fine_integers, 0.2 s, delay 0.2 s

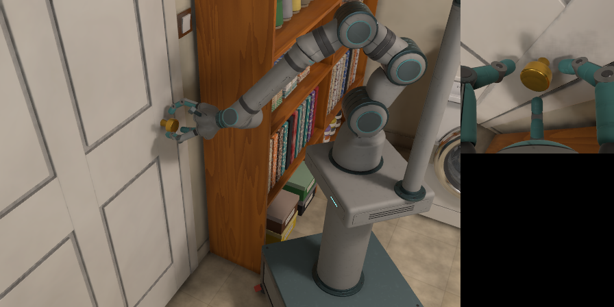R 555 -297 939, 74 -57 -35, -55 -82 16, 77, tips 0 -48 179, 41 24 179, -43 24 179. Camera 700 1051 1844, -19 -77 -61, -97 25 -1
55533,-29687,93883,21992,-5404,14325,7715,0,-4827,17888,4113,2353,17928,-4301,2443,17887

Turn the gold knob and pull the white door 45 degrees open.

56585,-30364,93477,21992,-5384,14347,6170,0,-4012,17886,3323,1885,17928,-3599,2036,17885
